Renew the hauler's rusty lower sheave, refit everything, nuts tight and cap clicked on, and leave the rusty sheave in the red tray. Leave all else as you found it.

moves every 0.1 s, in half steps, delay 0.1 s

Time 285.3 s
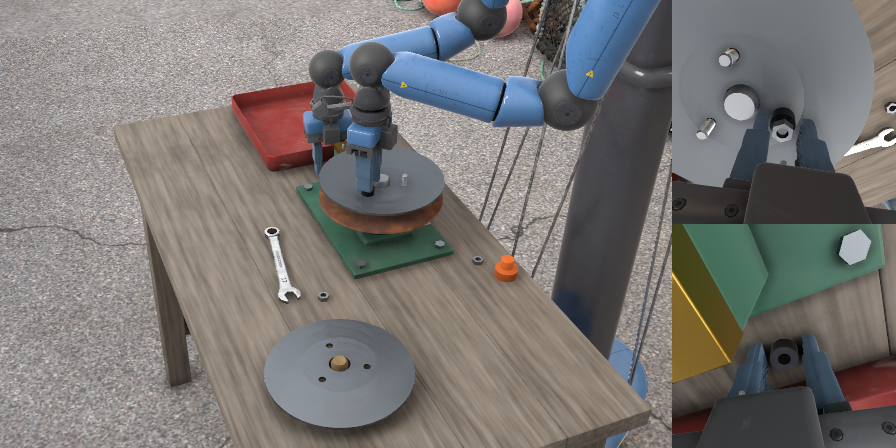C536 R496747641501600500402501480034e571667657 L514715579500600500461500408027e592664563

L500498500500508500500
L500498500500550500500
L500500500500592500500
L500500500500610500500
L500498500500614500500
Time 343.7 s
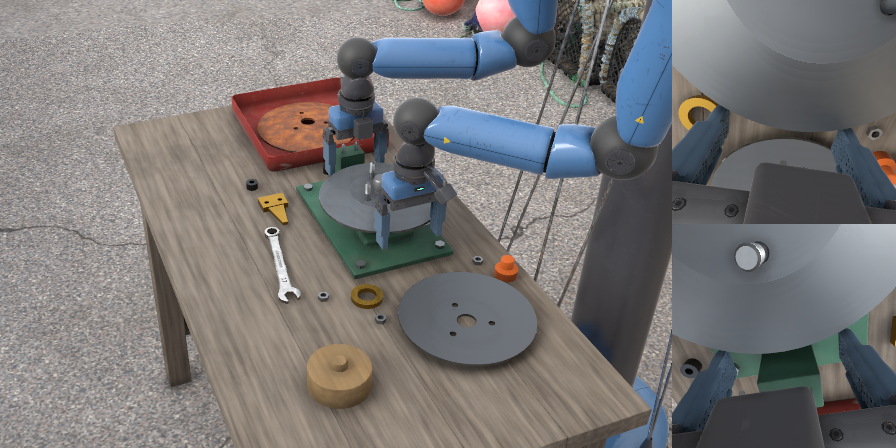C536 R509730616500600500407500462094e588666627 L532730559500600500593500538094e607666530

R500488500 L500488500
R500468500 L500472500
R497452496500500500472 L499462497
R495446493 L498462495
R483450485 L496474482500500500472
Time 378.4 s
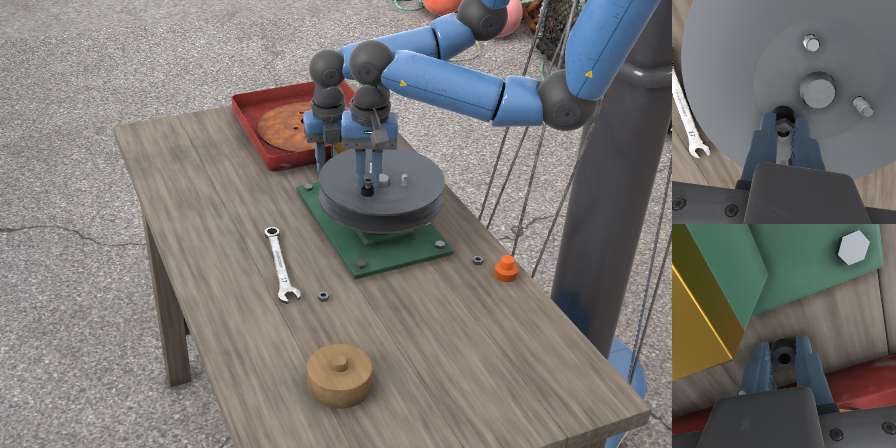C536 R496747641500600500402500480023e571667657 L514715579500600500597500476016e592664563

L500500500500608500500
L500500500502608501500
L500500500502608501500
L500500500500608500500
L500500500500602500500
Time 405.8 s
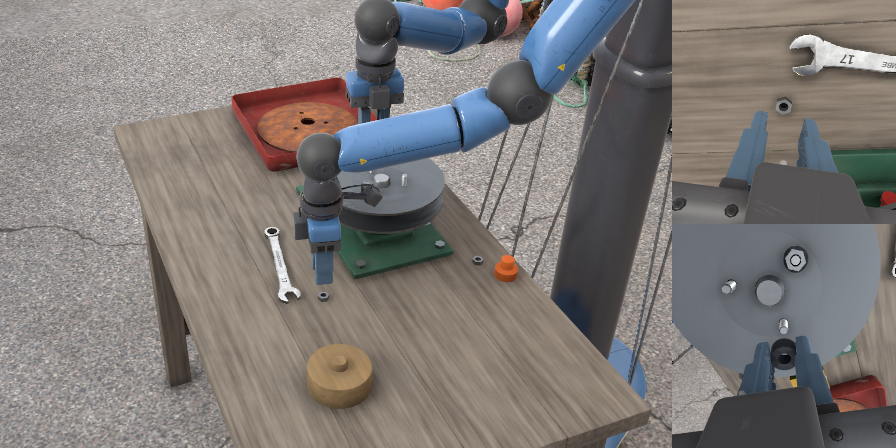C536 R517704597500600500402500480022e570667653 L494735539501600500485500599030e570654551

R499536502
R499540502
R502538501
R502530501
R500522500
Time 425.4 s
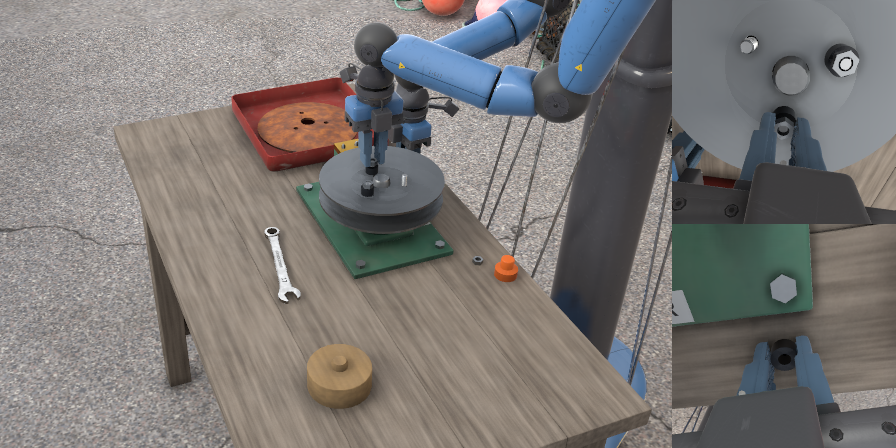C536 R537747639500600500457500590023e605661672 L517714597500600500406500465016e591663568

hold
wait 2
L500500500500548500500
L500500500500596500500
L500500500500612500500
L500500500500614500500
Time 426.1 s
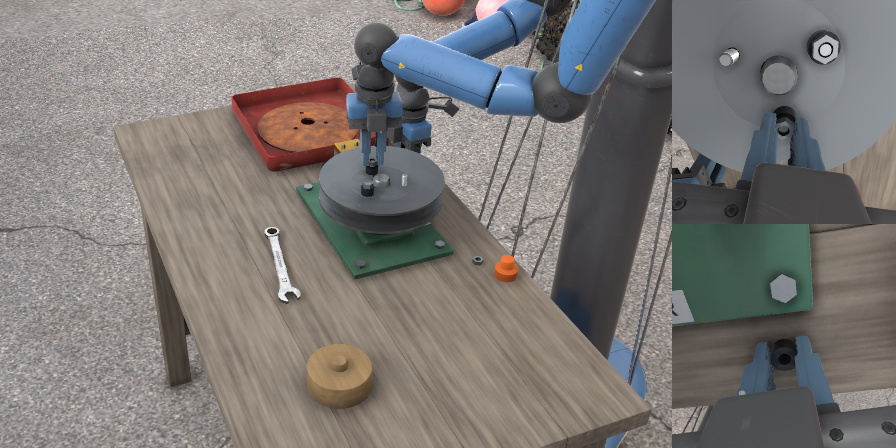C536 R537747639500600500457500590023e605661672 L517714597500600500401500511016e591663568

L500500500500614500500
L500500500500614500500
L500500500502614501500
L498500499502614501500
L498500499500614500500
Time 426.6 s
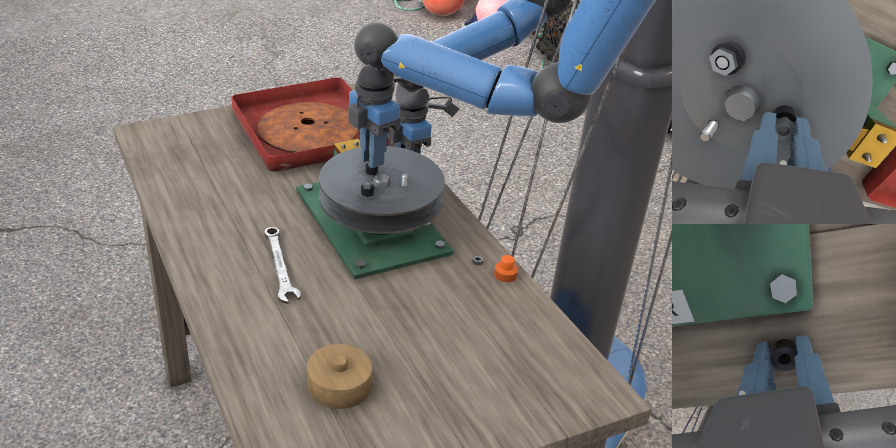C536 R537747639500600500457500590023e605661672 L517715597500600500464500593016e591663568

L498500499500614500500
L500500500500614500500
L500500500500614500500
L500500500502614501500
L500500500502614501500
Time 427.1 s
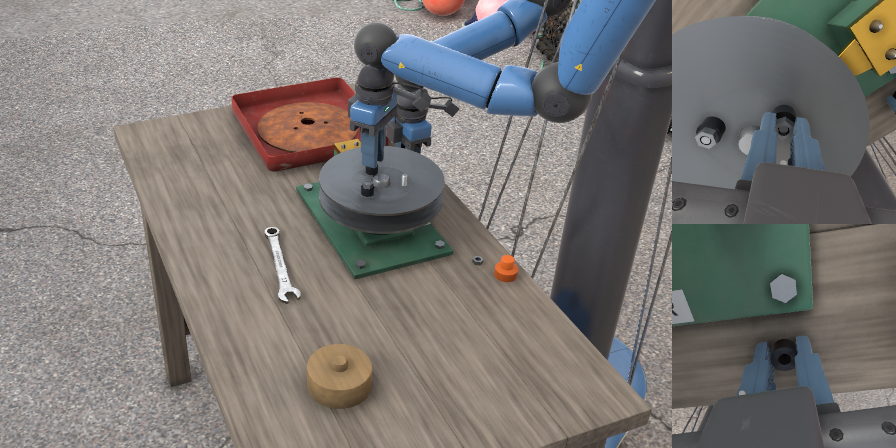C536 R537747639500600500457500590023e605661672 L517715597500600500566500575016e591663568

L500500500500614500500
L500500500500614500500
L500500500500614500500
L500500500500614500500
L500500500500614500500
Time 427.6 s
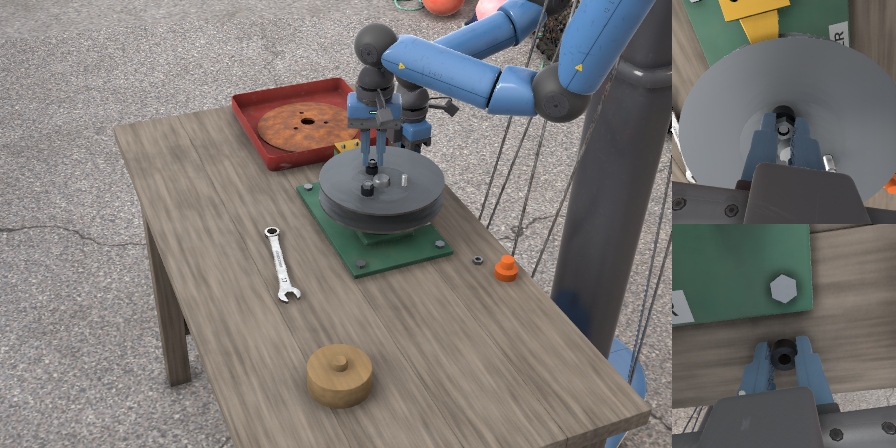C536 R537747639500600500457500590023e605661672 L517715597500600500597500476016e591663568

L500500500502614501500
L500500500502614501500
L500500500500616500500
L500500500500614500500
L500500500500606500511
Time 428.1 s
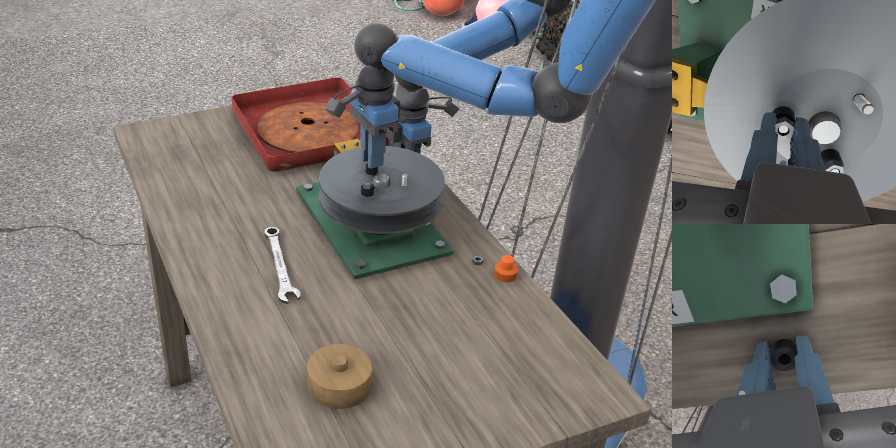C536 R537747639500600500457500590023e605661672 L517715597500600500523500403016e591663568

L500500500500566500500
hold
hold
L500498500500500500500
hold
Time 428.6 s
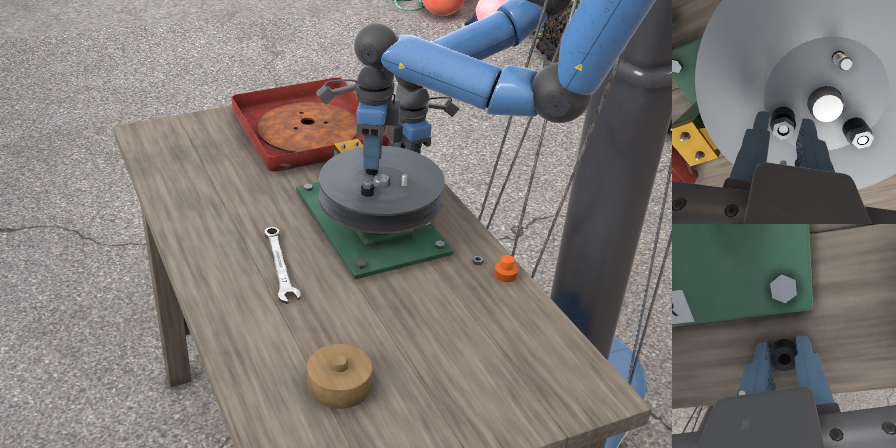C536 R537747639500600500457500590023e605661672 L517715597500600500483500401027e591663568

L500500500500492500500
L500500500500452500500
L500500500500408500500
L500500500500390500500
L500500500500386500500
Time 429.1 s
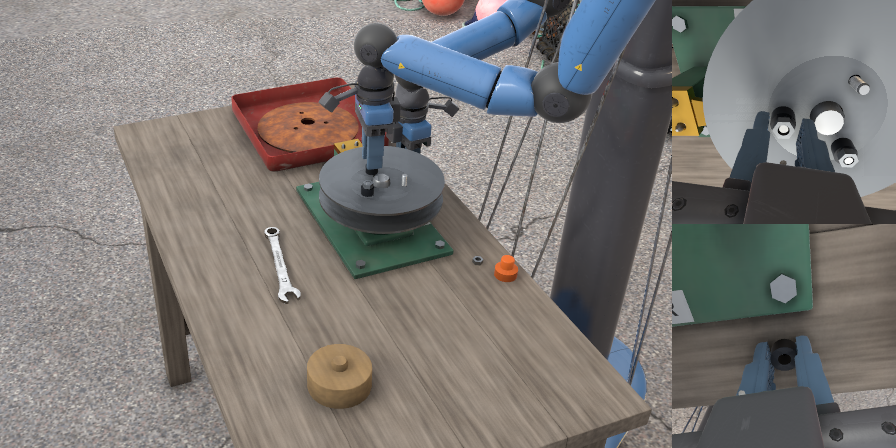C536 R537747639500600500457500590023e605661672 L517715597500600500530500405027e591663568

L500498500500386500500
L500498500500386500500
L503500499500386500500
L503500499500386500500
L500500500500386500500
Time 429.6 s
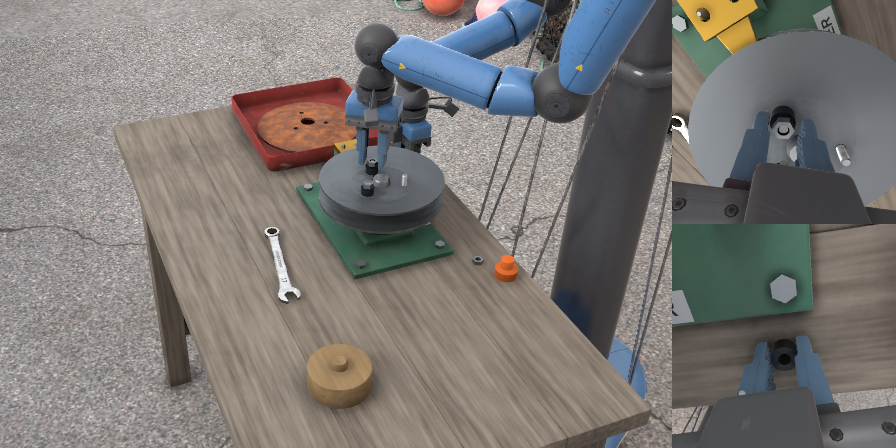C536 R537747639500600500457500590023e605661672 L517715597500600500600500493027e591663568

L500500500498386499500
L500500500498386499500
L500500500500388500500
L500498500500388500500
L500498500500386500500
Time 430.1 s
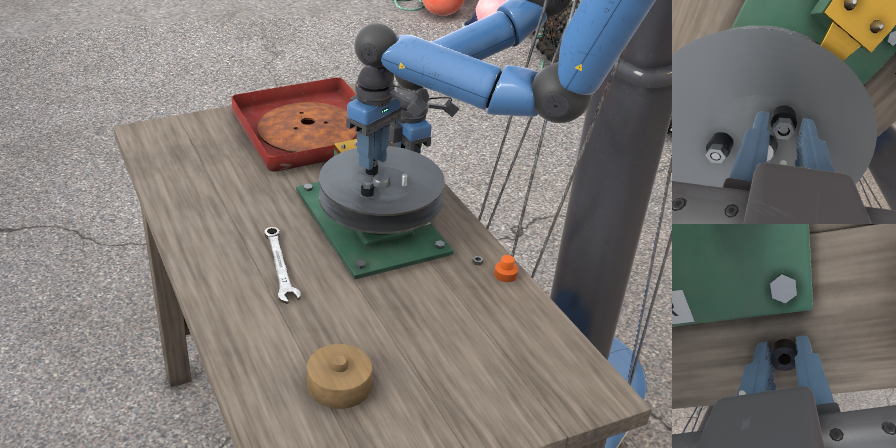C536 R537747639500600500457500590023e605661672 L517715597500600500553500585027e591663568

L500500500500386500500
L500500500500386500500
L500500500500386500500
L500500500500386500500
L500500500500386500500
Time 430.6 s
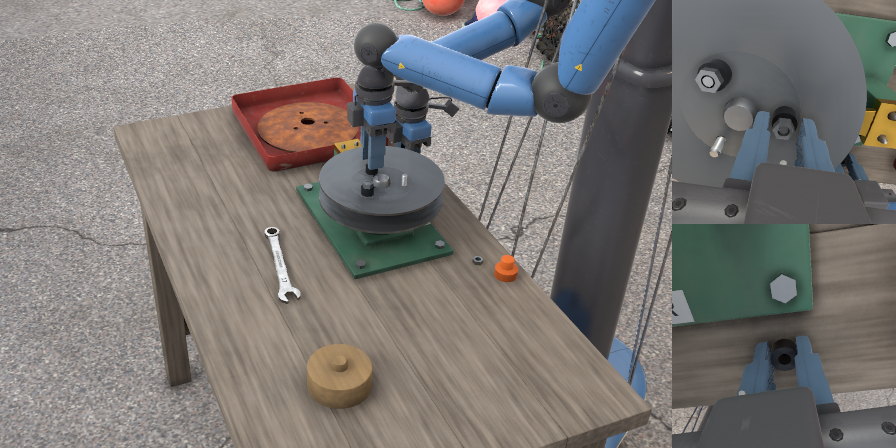C536 R537747639500600500457500590023e605661672 L517715597500600500449500586027e591663568

L500498500500386500500
L500498500500386500500
L500500500500386500500
L500500500500386500500
L500500500500394500473
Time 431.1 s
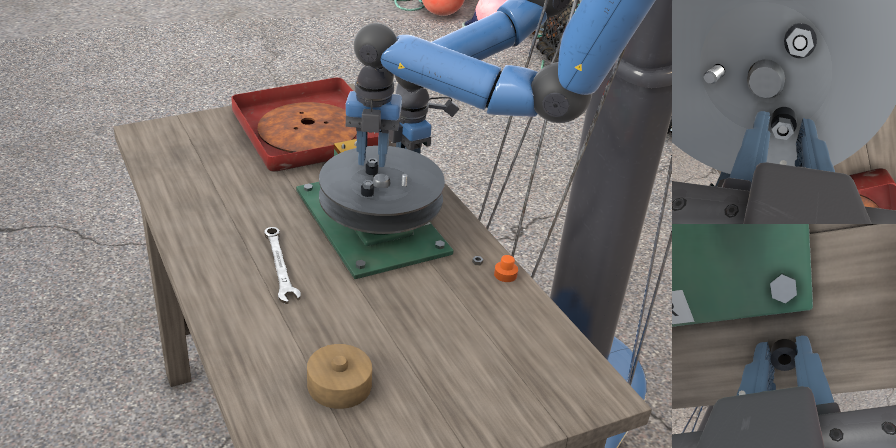C536 R537747639500600500457500590023e605661672 L517715597500600500400500494027e591663568

L500500500500434500500
L500500500500476500500
hold
hold
hold
L500500500499510502500
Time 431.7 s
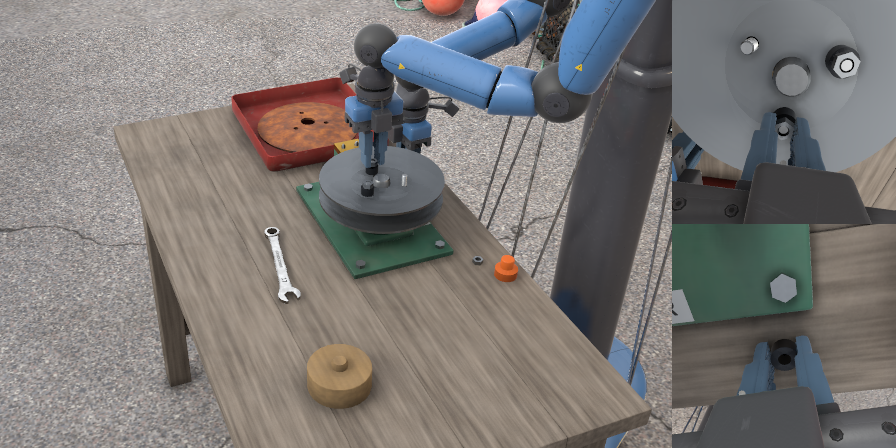C536 R537747639500600500457500590023e605661672 L517715597500600500406501465016e591663568

L500500500499550502500
L500500500500590500500
L500500500500610500500
L500500500500614500500
L500500500500614500500
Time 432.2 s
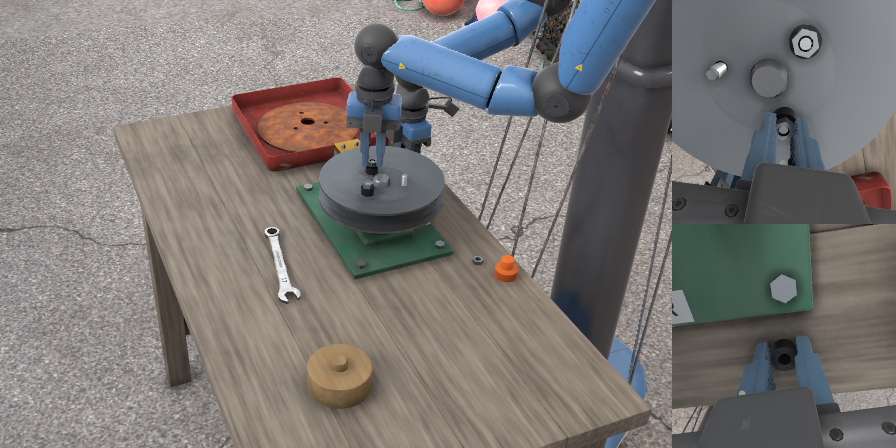C536 R537747639500600500457500590023e605661672 L517715597500600500406500533016e591663568

L500500500500614500500
L500500500500614500500
L500500500500614500500
L500500500500614500500
L500500500500614500500
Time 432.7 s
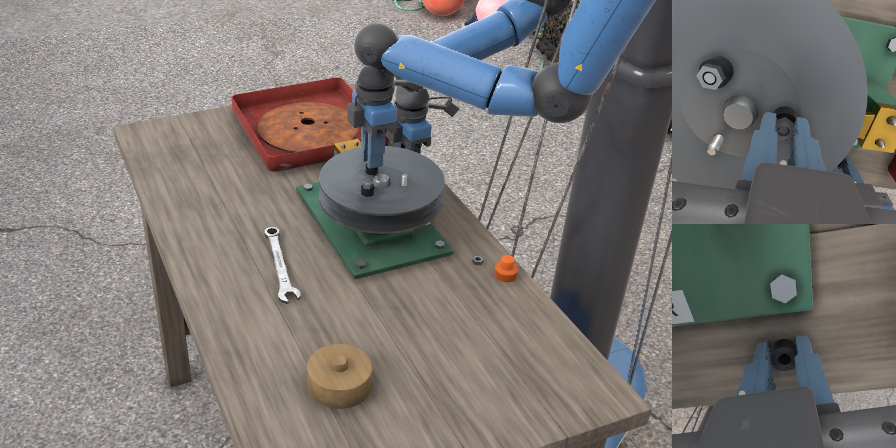C536 R537747639500600500457500590023e605661672 L517715597500600500474500597016e591663568

L500500500500614500500
L500500500500614500500
L500500500500614500500
L500500500500614500500
L500500500500614500500
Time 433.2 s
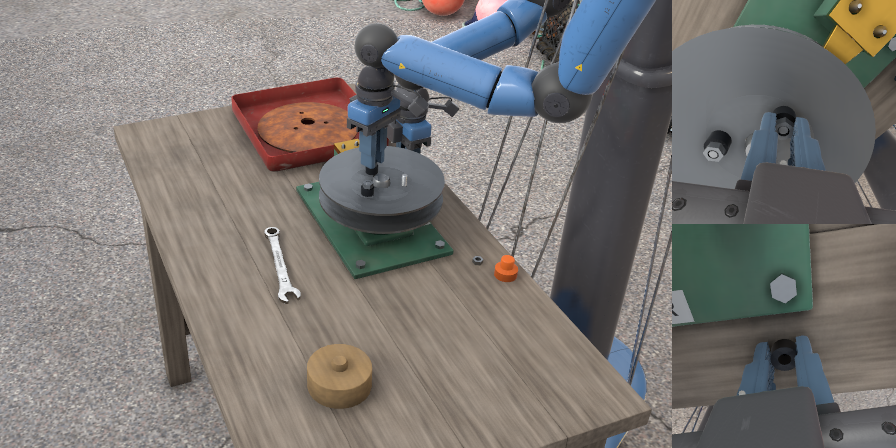C536 R537747639500600500457500590023e605661672 L517715597500600500581500559016e591663568

L500500500500614500500
L500500500500614500500
L500500500500614500500
L500500500500614500500
L500500500500614500500
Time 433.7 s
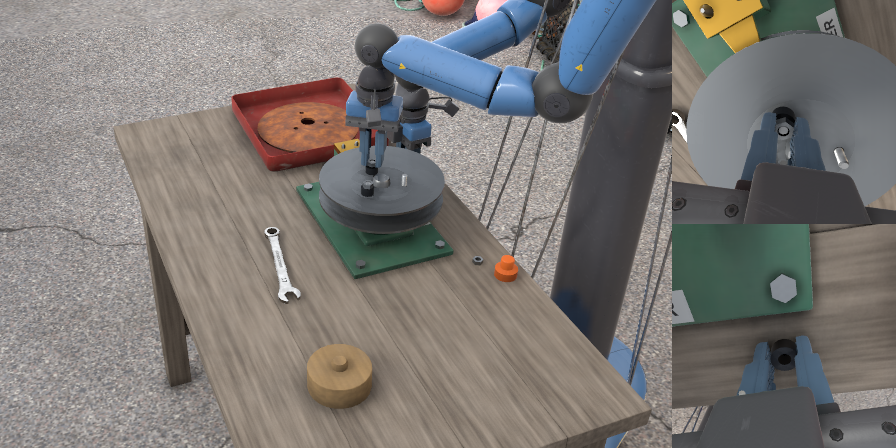C536 R537747639500600500457500590023e605661672 L517715597500600500590500456016e591663568

L500500500500614500500
L500500500500614500500
L500500500500614500500
L500500500500608500511
L500500500500566500500
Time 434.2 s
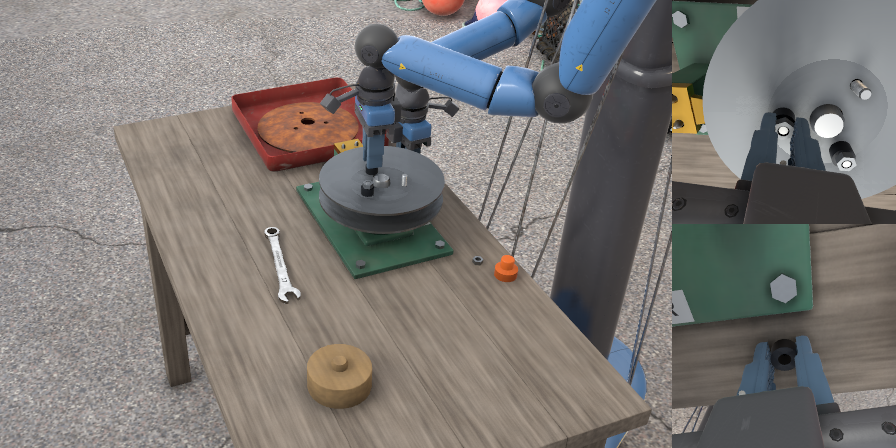C536 R537747639500600500457500590023e605661672 L517715597500600500503500400016e591663568

L500498500500522500500
hold
hold
L500500500
hold
hold
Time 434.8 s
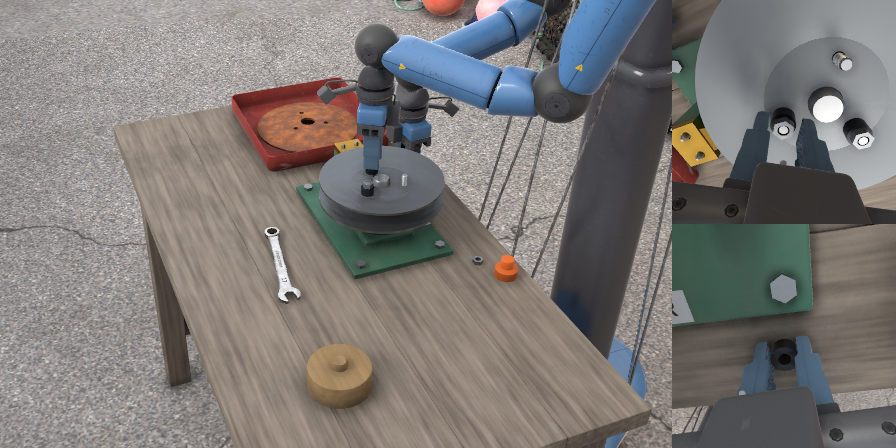C536 R537747639500600500457500590023e605661672 L517715597500600500483500401027e591663568

L500500500500452500500
L500500500500402500500
L500500500500388500500
L500500500500386500500
L500500500500386500500
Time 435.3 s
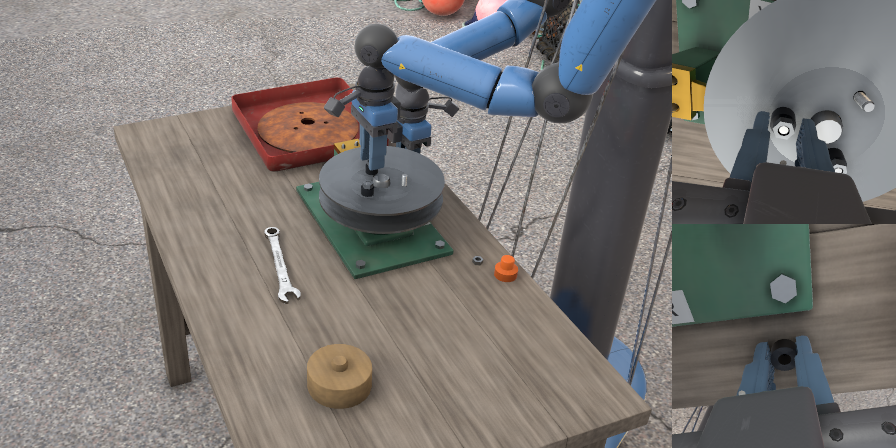C536 R537747639500600500457500590023e605661672 L517715597500600500559500419027e591663568

L500500500500386500500
L500498500500386500500
L501498498500386500500
L500500500500386500500
L500500500501386498500
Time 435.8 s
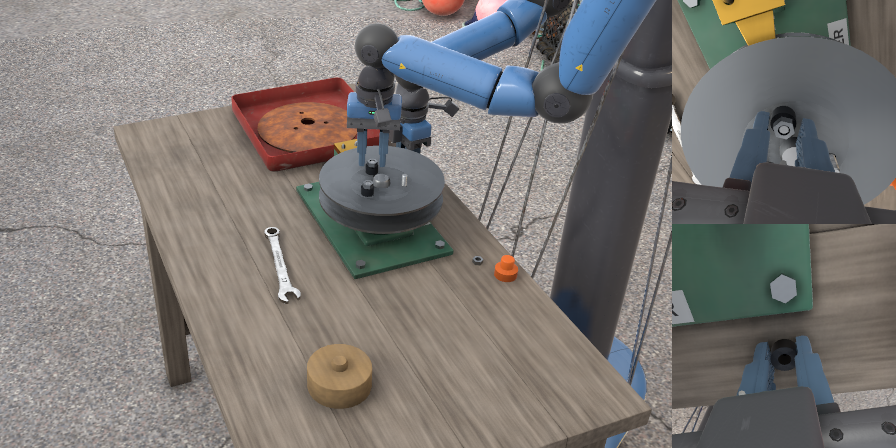C536 R537747639500600500457500590023e605661672 L517715597500600500599501515027e591663568

L500500500501386498500
L500500500500386500500
L500500500500386500500
L502498501500386500500
L500498500500386500500
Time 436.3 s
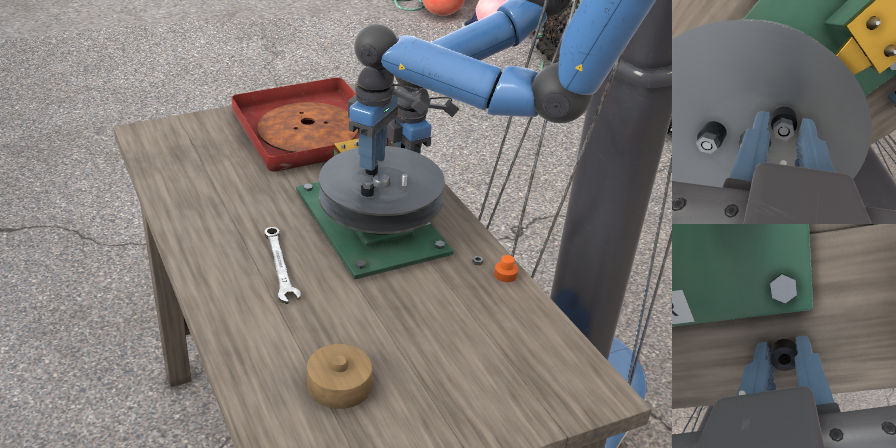C536 R537747639500600500457500590023e605661672 L517715597500600500533500595027e591663568

L500500500500386500500
L500500500501386498500
L500500500501386498500
L500500500500386500500
L500500500500386500500
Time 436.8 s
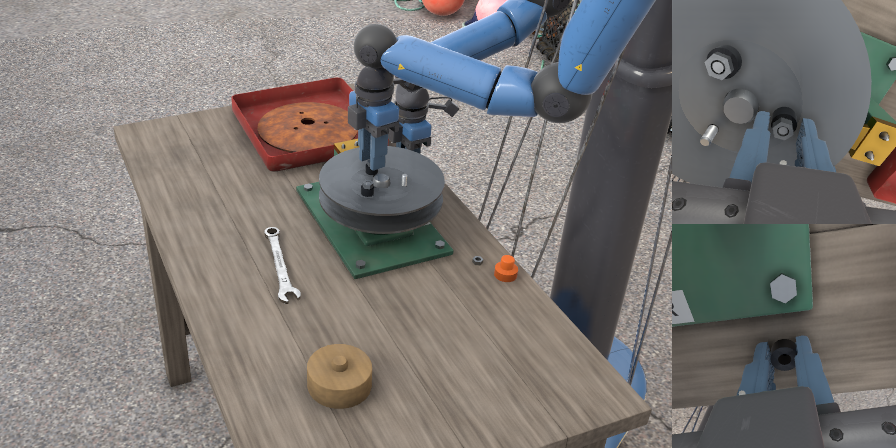C536 R537747639500600500457500590023e605661672 L517715597500600500440500580027e591663568

L500498500500386500500
L500498500500386500500
L500500500500386500500
L502500501500394500473
L503500499500434500500
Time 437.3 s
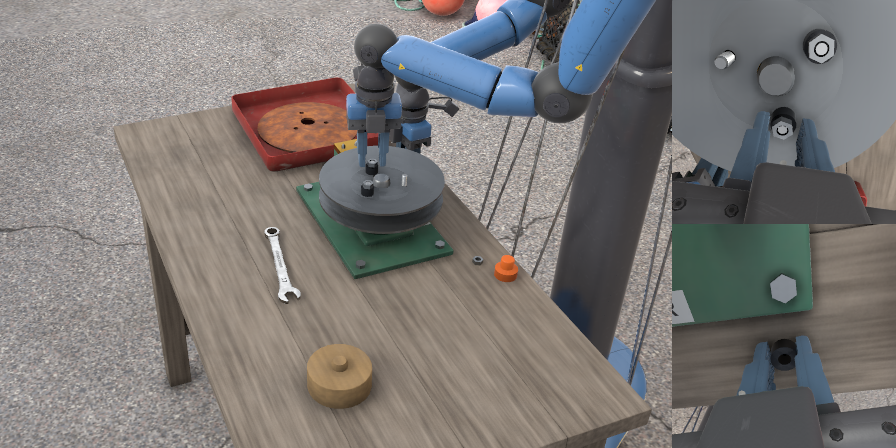C536 R537747639500600500457500590023e605661672 L517715597500600500403500475027e591663568

hold
L500500500500496500500
hold
hold
L500500500500508500500
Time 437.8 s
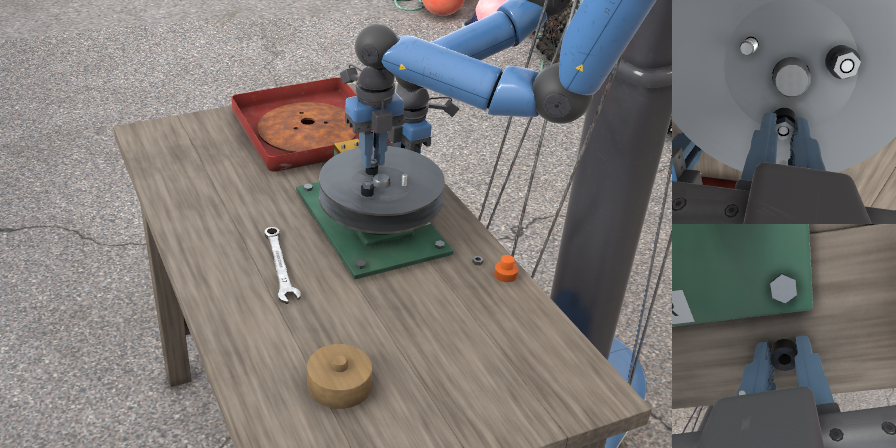C536 R537747639500600500457500590023e605661672 L517715597500600500406500465016e591663568

L500500500500548500500
L500500500500590500500
L500500500500608500500
L500500500500612500500
L500500500500612500500
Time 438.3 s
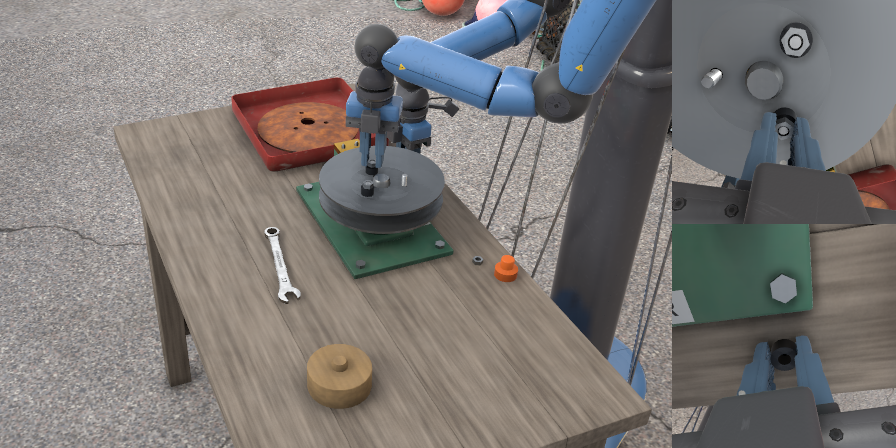C536 R537747639500600500457500590023e605661672 L517715597500600500405500531016e591663568

L500500500500612500500
L500500500500612500500
L500500500500612500500
L500500500500612500500
L500500500500612500500
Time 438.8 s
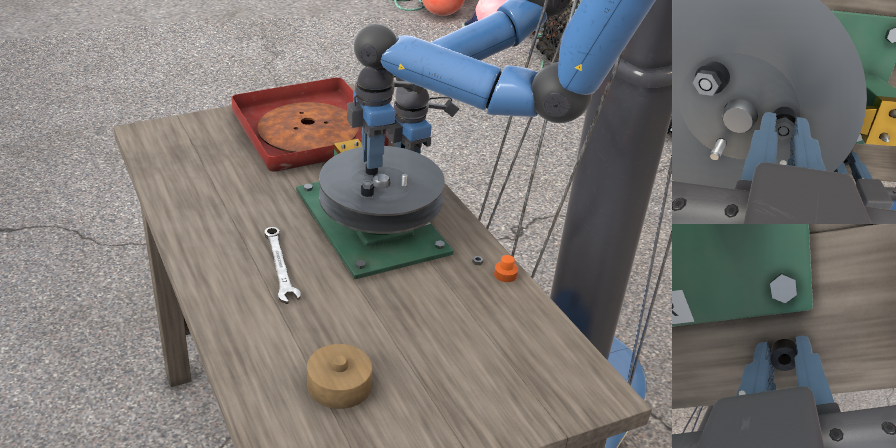C536 R537747639500600500457500590023e605661672 L517715597500600500493500600016e591663568

L500500500500610500500
L500500500500612500500
L500500500500612500500
L500500500502612501500
L500500500502612501500
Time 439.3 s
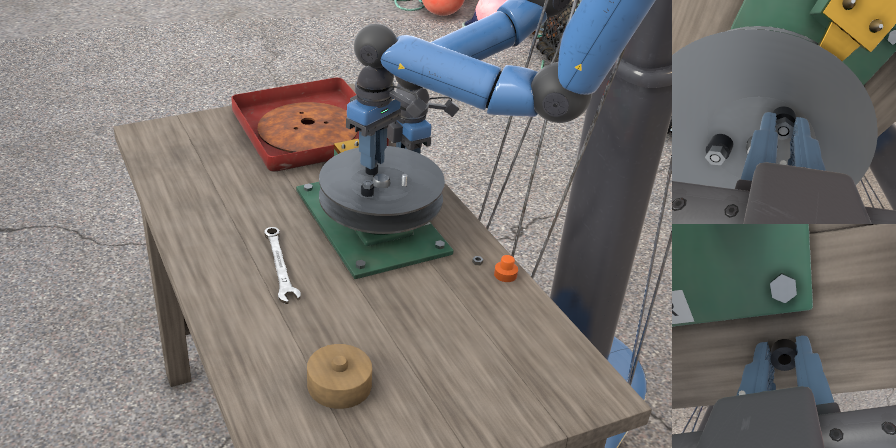C536 R537747639500600500457500590023e605661672 L517715597500600500584500555016e591663568

L500500500500612500500
L500500500500612500500
L500500500500612500500
L500500500500610500500
L500500500500602500500
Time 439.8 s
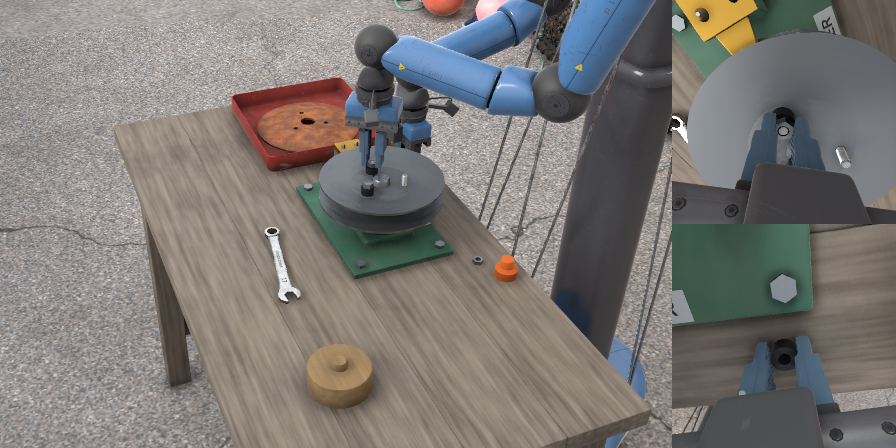C536 R537747639500600500457500590023e605661672 L517715597500600500588500453016e591663568

L500500500500564500500
L500500500500524500500
hold
hold
hold
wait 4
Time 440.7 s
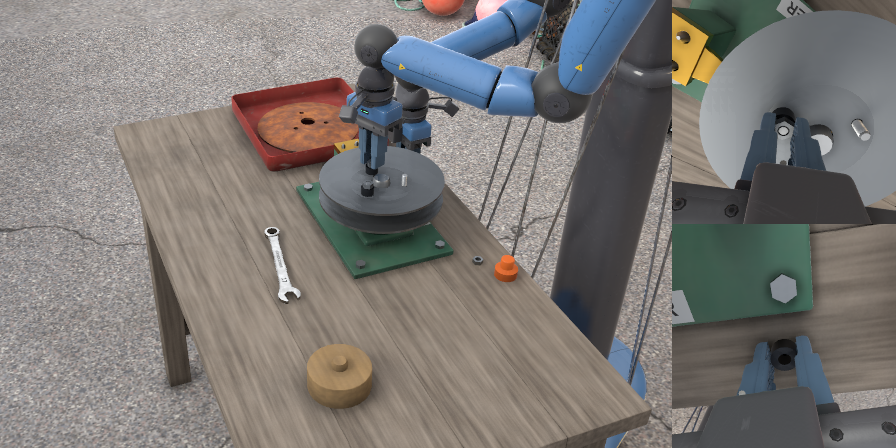C536 R537747639500600500457500590023e605661672 L517715597500600500572500431016e591663568

L500500500500502500511
hold
hold
hold
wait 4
R500478500 L503484499500496500500
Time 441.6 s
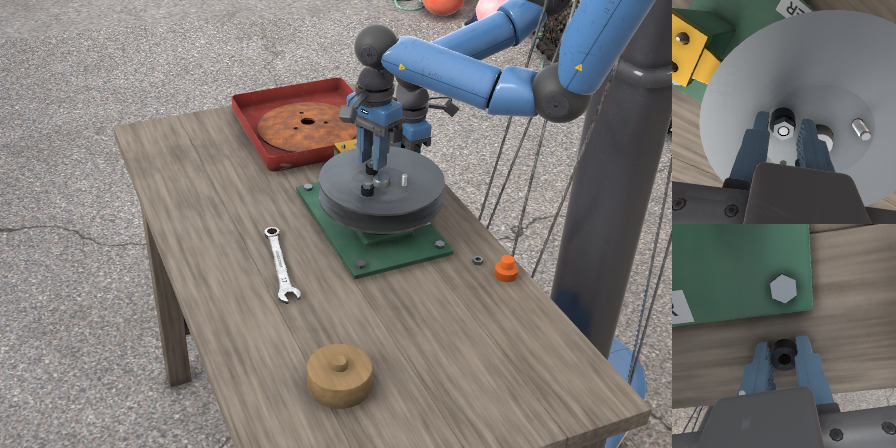C536 R537747639500600500457500590023e605661672 L517715597500600500572500430027e591663568

R501454498500502500500 L509470496500490500503
R501436494 L527472482500470500500
R498424486501502498500 L549482467500446500500
R498418474501504498500 L569490453500424500500
R496422464500504500500 L584496442500410500500
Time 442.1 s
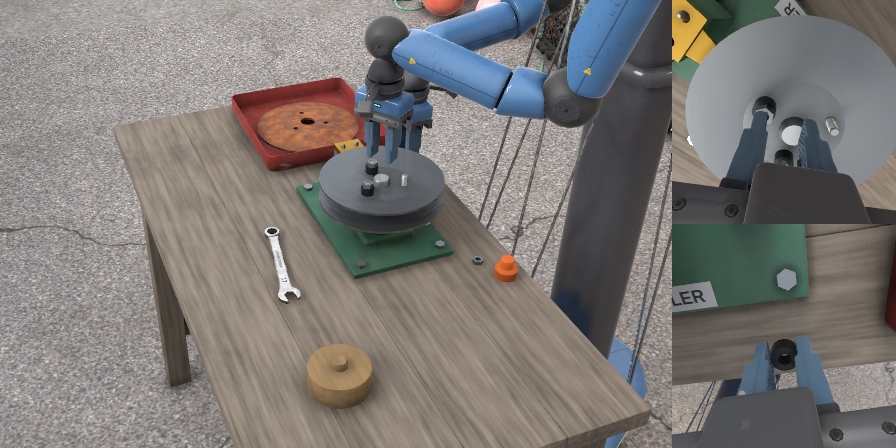C536 R537732637500600500459500591023e606660675 L525710592500600500590500456030e601666563

R494430454 L588502438500404500500
R493438447500502500500 L588510438500404500500
R491446435500504500500 L586520443501406498500
R489452425 L580530445499406497500
R489456416501504498500 L571544449498410499500
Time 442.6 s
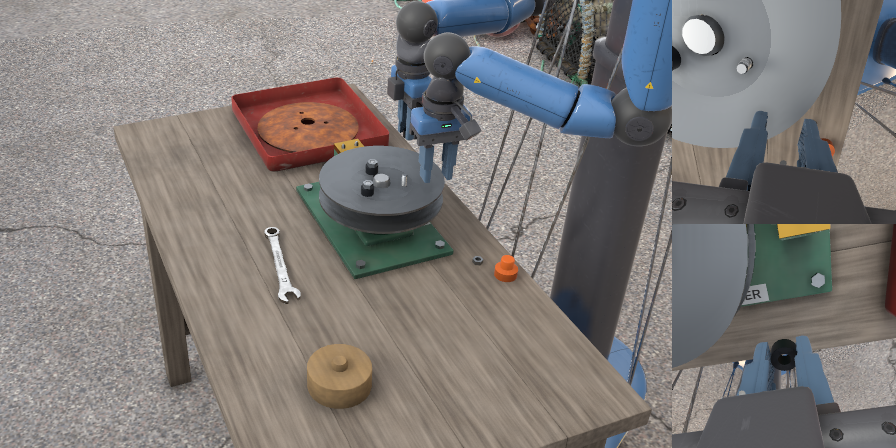C536 R535714622499600500461500592023e593664675 L549712576500600500590500543030e628666555

R489462409 L563558456500412500500
R486466405498504499500 L552572464500412500500
R487468403 L544578471498414499500
R488472410500502500500 L528566481500432500500
R490480423500502500500 L511546492500454500500
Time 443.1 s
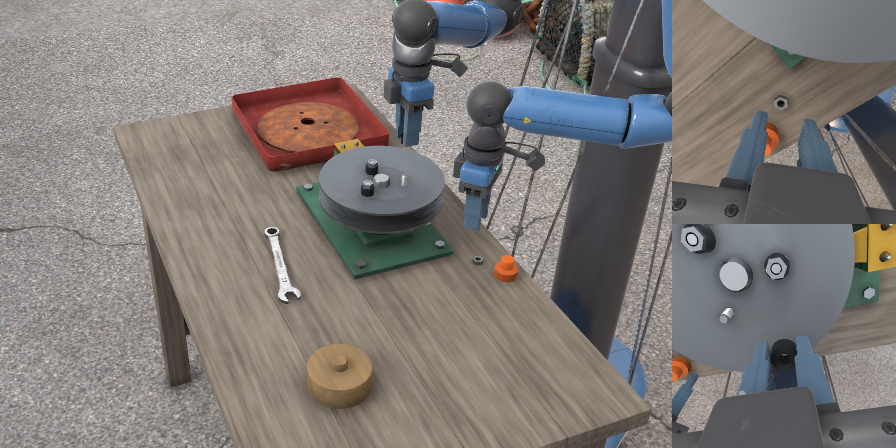C536 R532704597500600500464500593023e575667658 L564731565500600500529500596030e643663554

R493494444498502499500 L504524497500476500500
R496506469498502499500 L502506501
R499506488
R501502498
hold
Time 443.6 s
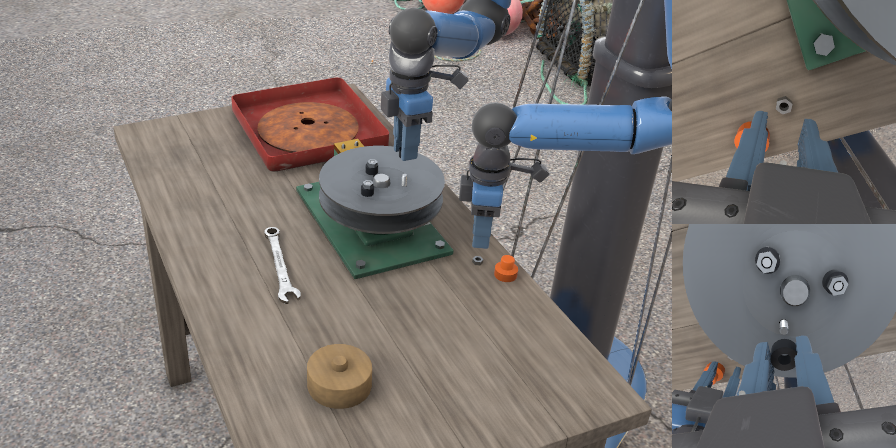C536 R531703586500600500466500594023e571667651 L565735565500600500514500599030e643663554

hold
R500518500
R499536502
R499542502
R502538501
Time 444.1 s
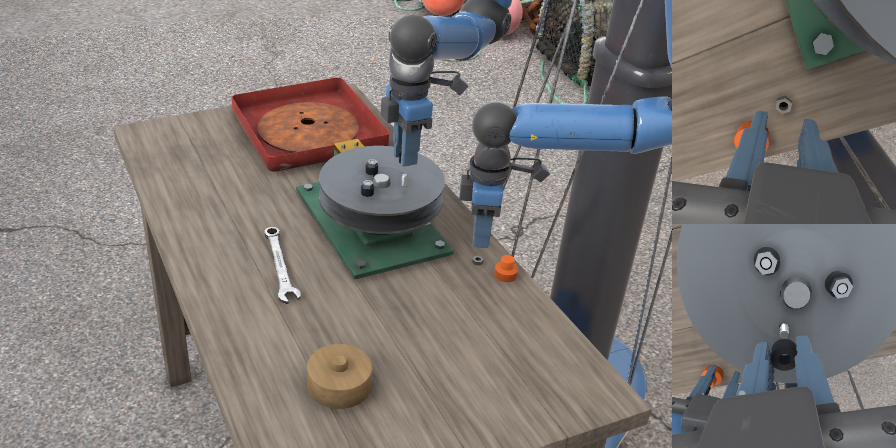C536 R531709586500600500466500594023e572667653 L565735565500600500514500599030e643663554

R502530501
R500522500 L500500500
R500518500
R500518500
R500518500
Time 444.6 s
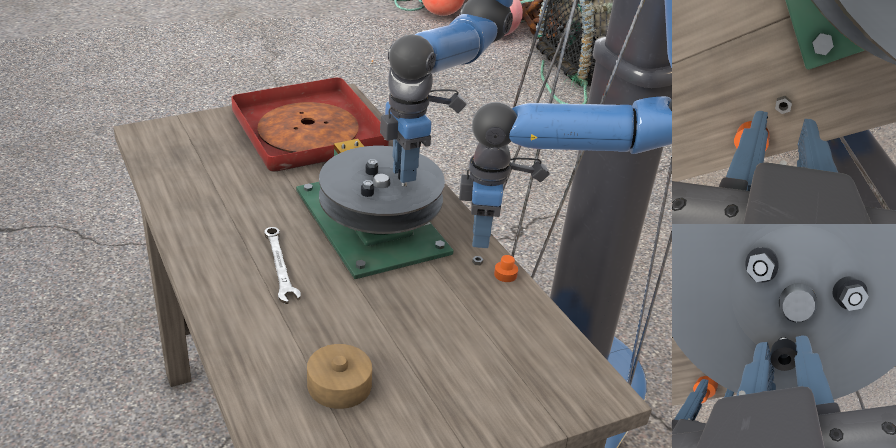C536 R531716586500600500466500594023e573667654 L565735565500600500514500599030e643663554

R500516500
R500510500
hold
hold
R500500500500500500510
